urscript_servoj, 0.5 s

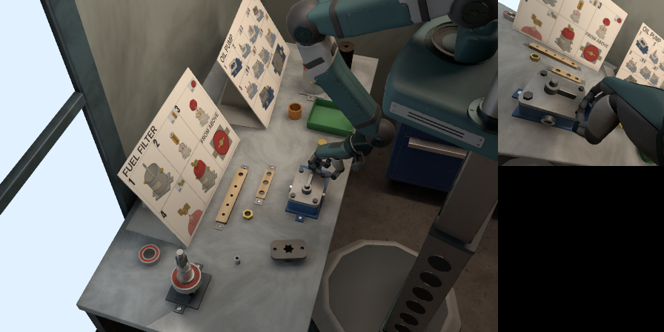R joints -14 104 118 -81 19, 283 83 57, 1 21 -98, 100 -1 1, 2, tips 15 35 107, 18 59 108, 6 45 63. Torso joints 981. Camera -69 938 1207, 37 -52 -77, -83 -56 -2
servoj([-0.2519, 1.8210, 2.0533, -1.4174, 0.3351])
rq_move(249)
set_thumb([0.015, 0.035, 0.107])
set_index([0.018, 0.059, 0.108])
set_middle([0.006, 0.045, 0.063])
set_torso([0.981])

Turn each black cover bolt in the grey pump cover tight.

servoj([-0.2495, 1.8223, 2.0523, -1.4153, 0.3716])
rq_move(254)
set_thumb([0.022, 0.056, 0.093])
set_index([0.023, 0.038, 0.094])
set_middle([0.006, 0.044, 0.064])
